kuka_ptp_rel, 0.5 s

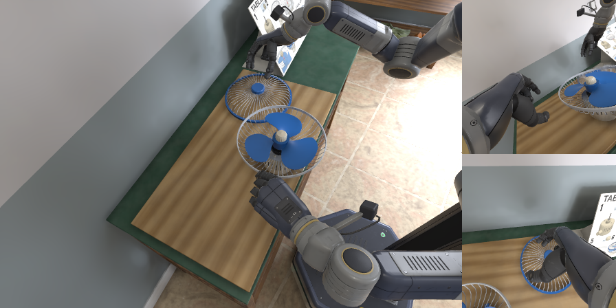R joints 47 37 -54 96 31 -75 54, 569 -195 204, 12 51 -85, 89 -43 -14, 68, tips 15 5 124, 24 88 125, 6 89 125, -10 41 66, -21 39 60. L joints 18 -29 15 129 73 -62 -57, 367 179 224, 50 -38 -78, -77 22 -60, 29, tips 15 -16 124, 15 -77 125, 6 -44 74, -10 -40 66, -21 -39 59. Torso joints 671. Base. Camera 270 417 757, 34 -44 -83, -87 -48 -10

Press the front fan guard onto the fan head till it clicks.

R: PTP_REL {A1 9.49, A2 -15.41, A3 -0.76, A4 -8.81, A5 -5.62, A6 28.64, A7 -5.26}
R: GRIP(68.4)
L: PTP_REL {A1 -0.44, A2 -9.16, A3 -0.77, A4 -2.24, A5 19.64, A6 18.10, A7 -24.17}
L: GRIP(29.4)
